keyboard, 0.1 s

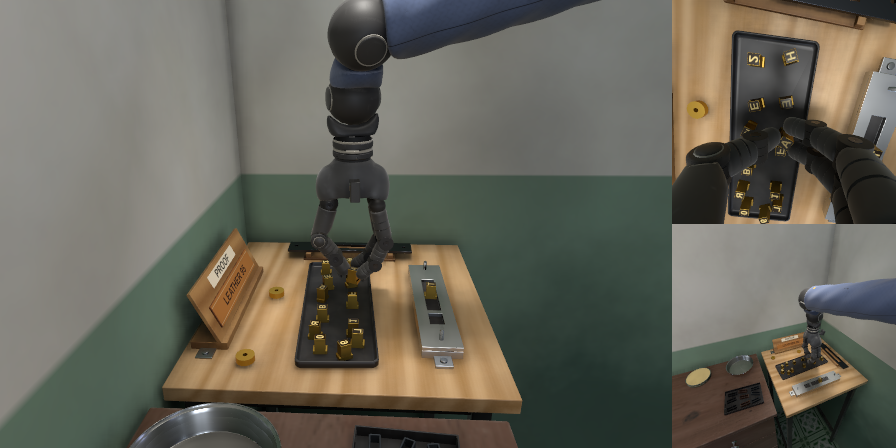R 22 342 698, -1 100 1, 100 1 4, 4, tips 0 -15 176, 15 9 176, -15 15 178. Base. Camera 406, -1 36 93, 100 1 0

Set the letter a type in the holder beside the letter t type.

> d21 r2 w1 q4 j1 x4
